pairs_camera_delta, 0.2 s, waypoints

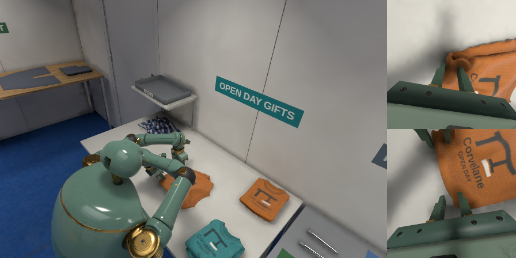R -185 274 1293, 34 62 70, 62 42 -67, 30. L -76 227 1366, 7 82 57, 62 41 -67, 30. Base. Camera 997, 5 -82 -56

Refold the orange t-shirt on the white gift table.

R: position x=+1 y=-22 z=-20 rotation rx=+0.0 ry=+0.1 rz=+0.0 grip=+9 | L: position x=+4 y=-24 z=-19 rotation rx=+0.0 ry=+0.1 rz=+0.0 grip=+9 | base forward=+0 left=+0 turn_left=+0.0
